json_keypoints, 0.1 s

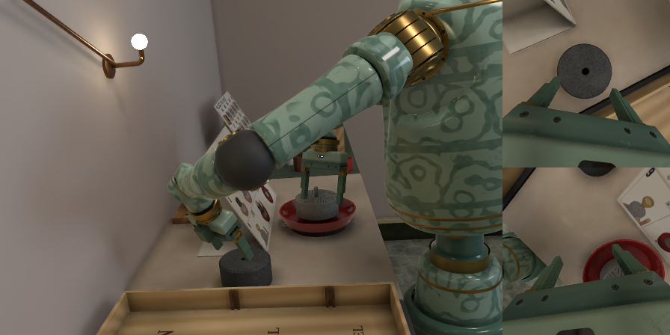R 344 -29 136, 2 28 -96, 100 -6 0, 92. L 440 255 102, -9 -43 -90, -98 20 0, 92. Base. Camera -172 1045 603, 54 -79 -30, -84 -53 -10
{"right": {"points": [341.6, -62.4, 251.1, 287.6, -25.1, 136.0, 399.8, -32.2, 136.0]}, "left": {"points": [451.1, 306.0, 210.1, 385.3, 266.1, 102.4, 494.9, 243.2, 102.1]}, "base": [0.0, 0.0, 0.000]}

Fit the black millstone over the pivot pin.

{"right": {"points": [358.6, -12.6, 236.3, 306.4, 30.0, 122.2, 418.4, 20.0, 122.6]}, "left": {"points": [452.8, 333.4, 193.6, 388.1, 294.8, 84.8, 497.9, 272.8, 84.9]}, "base": [0.1, 0.2, 0.000]}
